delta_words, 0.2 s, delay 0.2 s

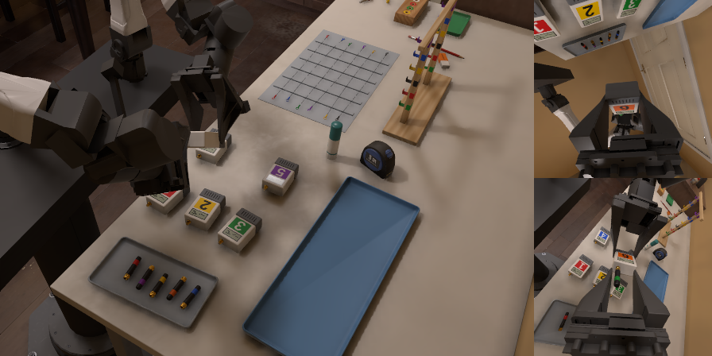R -124 562 622, 39 62 67, 90 -42 -14, 36. L -78 631 686, -16 29 -94, 93 -28 -25, 49. Camera 811, 3 73 68, 100 -4 0

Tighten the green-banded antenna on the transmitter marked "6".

R left 1 up 2 near 2 tipnear 17 ccw 27 tipright 30 L right 1 up 1 tipaway 0 close 5
